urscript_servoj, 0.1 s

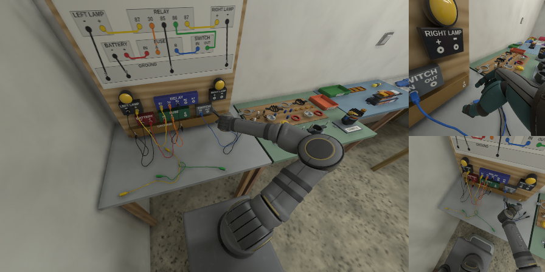R joints 78 55 86 119 -118 56 145, 565 -104 149, 61 25 -75, 38 -92 1, 31, tips 12 9 104, 13 69 105, 5 37 62. Torso joints 519. Base. Head -15 48. Camera 15 138 669, 65 -17 -74, -26 -97 0
servoj([1.3539, 0.9552, 1.4937, 2.0764, -2.0628, 0.9710, 2.5351])
rq_move(157)
set_thumb([0.012, 0.009, 0.104])
set_index([0.013, 0.069, 0.105])
set_middle([0.005, 0.037, 0.062])
set_torso([0.519])
set_base([0.000, 0.000, 0.0000])
set_head([-0.2601, 0.8390])

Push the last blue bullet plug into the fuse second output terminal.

servoj([1.5371, 1.0606, 1.4149, 2.1251, -2.2283, 0.7053, 2.4028])
set_base([0.000, 0.000, -0.0002])
set_head([-0.2591, 0.8386])
